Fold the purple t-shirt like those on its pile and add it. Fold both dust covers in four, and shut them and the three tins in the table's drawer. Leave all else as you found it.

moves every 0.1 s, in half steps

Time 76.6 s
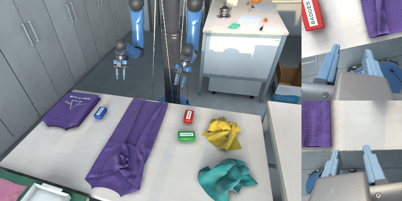C539 R432691543491591460401496515038e460682630 L529693512474591468425502566041e564682596

R521518495506474500500 L488516496504518494497
R521520495508474499500 L486518496504520494500
R521520495508472499500 L486518496504520494500
R521520493508470499500 L486518496504520494500
R521520493508470499500 L484518497504520494500
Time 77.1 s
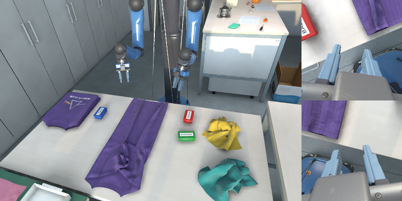C539 R438697542501594466401496487038e460681628 L526698511474594477439503579038e562681592

R521520493508470499500 L485518499504520494500
R519520494508470499500 L485518499506522494500
R519520494509470501500 L485518499506522494500
R519520494508470499500 L485518499504522494500
R517520494508468499500 L483518500504522494500
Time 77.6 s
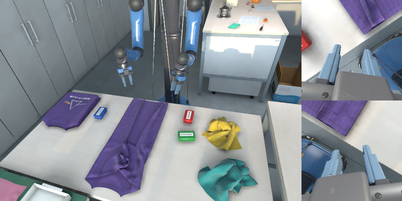C539 R443703540510596475409499458038e459680624 L521703510476596487457501590038e560679587

R515520495507468502500 L484518501506522494500
R514520493507474502500 L485518501504520494500
R514518491506478504500 L485518501500520494500
R512518492504480505500 L484518501500520494500
R512518492504480505500 L484516501500520494500
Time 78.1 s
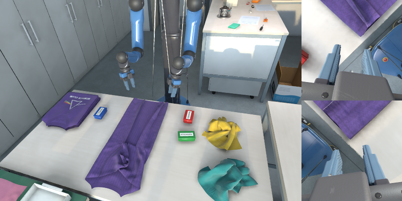C539 R447709537512598484422499438038e459679620 L517708511481598494476501597038e557678584

R512518492504480507500 L485516501499520492500
R510516492504480507500 L485516501499520492500
R509516490504480505500 L485516501500520494500
R509516490504482505500 L484516501500520494500
R509516490504482505500 L485516499500518494500
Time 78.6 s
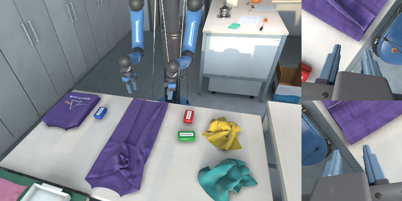C539 R450713535509599489434498425038e460678616 L513713511486599497494502600038e554677582

R510516492504482505500 L485514501500518494500
R508514491504482505500 L486514503500518494500
R506512492504482505500 L486514503500516494500
R506512492504484505500 L485512501500516494500
R506512494504484505500 L487512500500516494500
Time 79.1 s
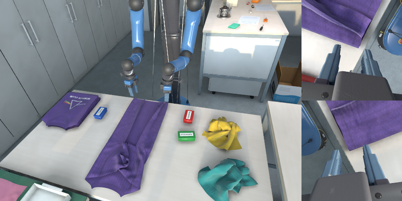C539 R452717532505600495449499414038e461676613 L508717511493600499513502599038e551676580

R506512494503484503500 L488512502501516496500
R506510492503486503500 L489510504501514496500
R504508492501486504500 L488510502499512496500
R502508493501488504500 L488510502499512496500
R502510495503490503500 L491508503501512496500
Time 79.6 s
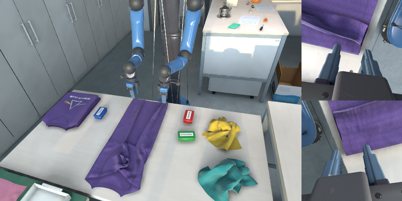C539 R453720531503600498460499408038e461675610 L505720511497600500524501597038e548675579

R502508495503490503500 L492506501501512496500
R502506495501490504500 L492506501501510496500
R502504495501490504500 L492506503499508498500
R501502497
hold
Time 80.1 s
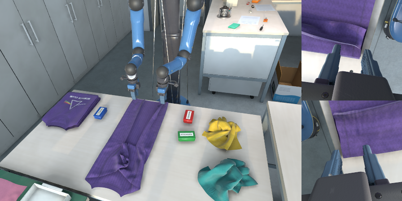C539 R453722529500600500468500405038e462674608 L503722512499600500533500595038e547674579

L501500502500500500500
hold
R500502500 L500502500
R500508500 L499508498
R498516501 L501514497
R498524501 L504520499
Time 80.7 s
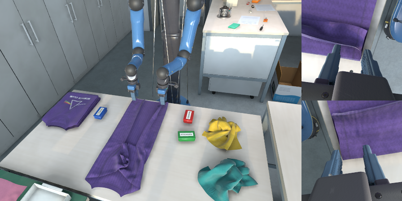C539 R453725529500600500467500405038e462674608 L504724511500600500533500595038e547674579

R498526501 L504524499
R500524500 L504524499
R500520500 L504518499
R500510500 L502510499499500498497
R500502500499500498497 L500502500501500497496
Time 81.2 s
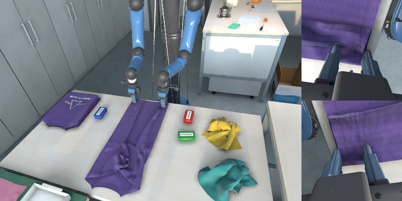C539 R453730529500600500467500405038e462675608 L504729511500600500533500595038e547674579

R500500500499500498508 L498498501500500500509
hold
hold
hold
hold
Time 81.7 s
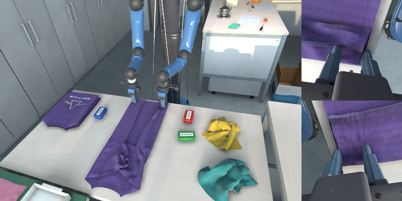C539 R453730529501600500467500405036e462675608 L504729511500600500533500595037e547674579

hold
L500500500
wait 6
R502498499
hold
hold
hold
R500502500 L500500500
R500506500 L500504500
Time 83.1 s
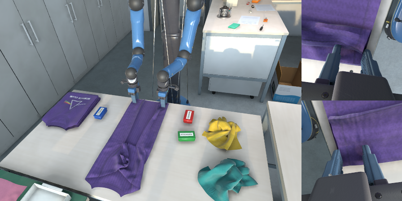C539 R453730529501600500467500405036e462675608 L504729511500600500533500595037e547674579

R500508500 L500506500
R500508500 L500506500
R501508502 L500506500
R499510503 L500506500
R499510503 L500508500
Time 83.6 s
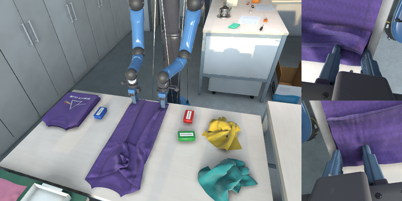C539 R453731529501600500468500405036e462674608 L504731511500600500533500595037e547674579

L500508500
R498510501500500500492 L500506500502500499490
L502506499502500499490
L502508499500500500490
hold
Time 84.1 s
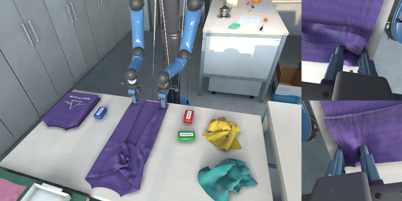C539 R453731529501600499468500405029e462674608 L504731511500600499533501595028e547674579

R501510502 L501506502502500499503
hold
R500510500500500500494 L500508500501500497491
R499510498 L499508496
R497510497502500499492 L498506494502500499490
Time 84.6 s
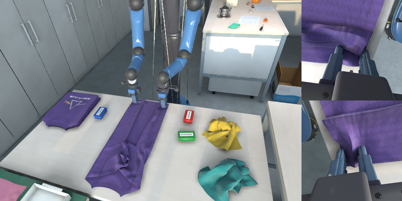C539 R453731529500600499467499405024e462674608 L504731511500600500533500595031e547674578

R496510495 L498508494
R497510492500500500493 L497508492
R497510492 L500508494502500499490
R498510494500500500494 L500506494500500500490
R498508494500502500494 L498508494499500498494
